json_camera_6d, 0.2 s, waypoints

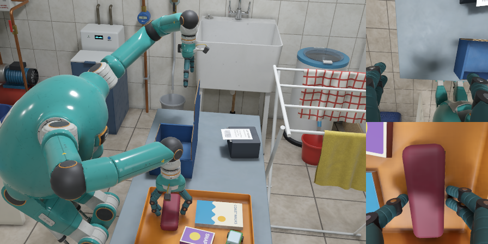R -39 279 1248, -2 86 52, -100 -4 3, 60, tips 0 -39 145, 12 38 146, -12 38 146. L 19 -191 1624, -2 86 51, -11 51 -85, 126, tips 0 75 145, 12 -74 147, -12 -74 147. Base. Camera 902, 2 -86 -51
{"right": {"position": [-0.039, 0.279, 1.248], "rotation": [-0.050, 0.516, -0.855, -0.999, -0.039, 0.035], "gripper": 0.060, "thumb": [0.000, -0.039, 0.145], "index": [0.012, 0.038, 0.146], "middle": [-0.012, 0.038, 0.146]}, "left": {"position": [0.019, -0.191, 1.624], "rotation": [0.993, 0.074, -0.089, -0.114, 0.507, -0.855], "gripper": 0.126, "thumb": [0.000, 0.075, 0.145], "index": [0.012, -0.074, 0.147], "middle": [-0.012, -0.074, 0.147]}, "base": [0.000, 0.000, 0.000]}

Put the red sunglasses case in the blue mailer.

{"right": {"position": [-0.038, 0.277, 1.247], "rotation": [-0.050, 0.516, -0.855, -0.999, -0.039, 0.035], "gripper": 0.037, "thumb": [0.000, -0.032, 0.145], "index": [0.012, 0.031, 0.146], "middle": [-0.012, 0.031, 0.146]}, "left": {"position": [0.019, -0.191, 1.624], "rotation": [0.993, 0.074, -0.089, -0.114, 0.507, -0.855], "gripper": 0.126, "thumb": [0.000, 0.075, 0.145], "index": [0.012, -0.074, 0.147], "middle": [-0.012, -0.074, 0.147]}, "base": [0.000, 0.000, 0.000]}
